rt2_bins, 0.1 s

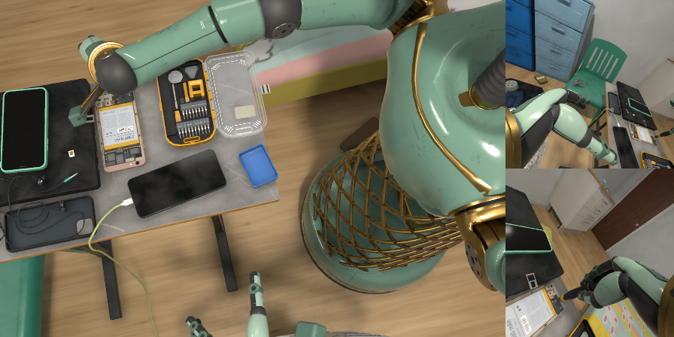R 543 -237 115, 1 -9 -100, 34 -94 9, 4, tips 13 31 104, 20 48 104, 6 47 105. L 425 166 212, 19 -87 -45, -88 -35 32, 81, tips 13 10 103, 18 -89 104, 3 -89 105. Camera 398 200 853, -7 -29 -95, -97 22 0

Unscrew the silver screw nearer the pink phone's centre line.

0 129 128 128 128 128 128 255 128 128 128 128 128 128 128 128 128 128 128 128 128 128 128 0 128 128 128 128 128 128 128 128 128
